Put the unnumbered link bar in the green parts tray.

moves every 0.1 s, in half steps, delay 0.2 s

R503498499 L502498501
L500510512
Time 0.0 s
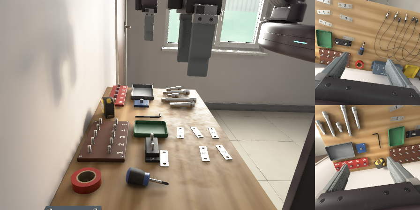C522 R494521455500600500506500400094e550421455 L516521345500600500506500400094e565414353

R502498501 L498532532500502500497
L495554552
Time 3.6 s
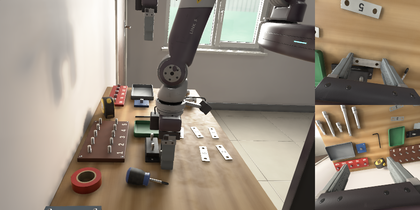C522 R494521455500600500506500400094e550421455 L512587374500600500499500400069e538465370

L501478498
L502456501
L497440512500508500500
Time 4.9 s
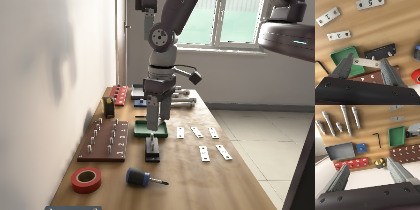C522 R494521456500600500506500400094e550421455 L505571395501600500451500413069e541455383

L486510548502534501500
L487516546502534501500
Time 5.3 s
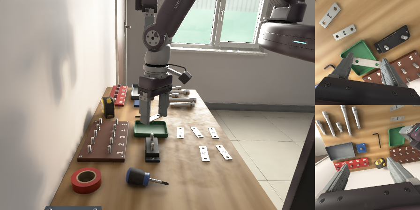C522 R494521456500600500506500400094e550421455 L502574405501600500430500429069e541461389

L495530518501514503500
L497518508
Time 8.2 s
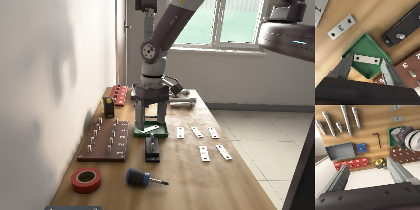C522 R494521456500600500506500400094e550421455 L501579410500600500422500437072e542465392

L503434499501500498523
L501450498
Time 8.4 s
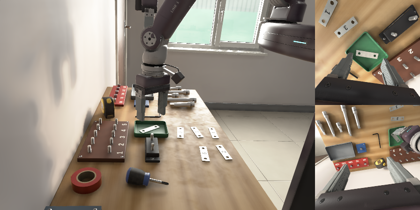C522 R494521456500600500506500400094e550421455 L501572411500600500423500437072e542461392

L502470497
L503486499
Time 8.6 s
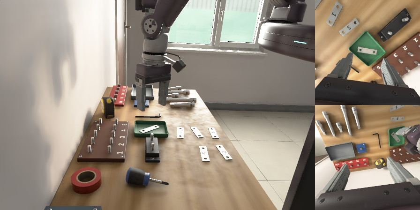C522 R494521456500600500506500400094e550421455 L501564411500600500422500437092e544454391

L503496499
hold
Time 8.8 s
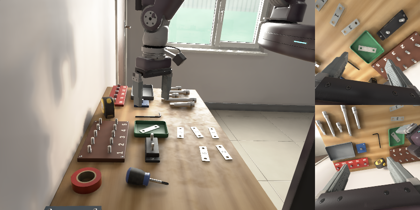C522 R494521456500600500506500400094e550421455 L501561410500600500422500437094e544453391

hold
hold
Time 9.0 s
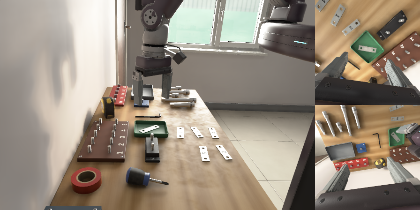C522 R494521456500600500506500400094e550421455 L501561411500600500422500437094e544453391

hold
hold
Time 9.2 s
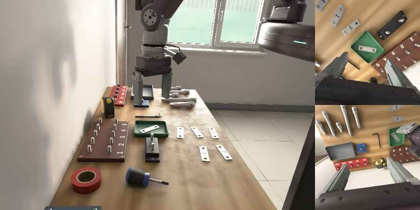C522 R494521456500600500506500400094e550421455 L501561411500600500422500437094e544453391

hold
hold
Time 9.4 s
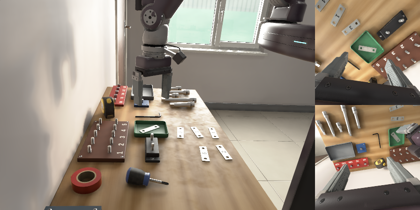C522 R494521456500600500506500400094e550421455 L501561411500600500422500437094e544453391

hold
hold
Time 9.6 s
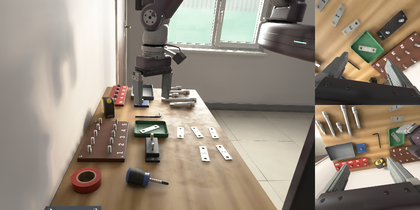C522 R494521456500600500506500400094e550421455 L501561411500600500423500437094e544453391

done
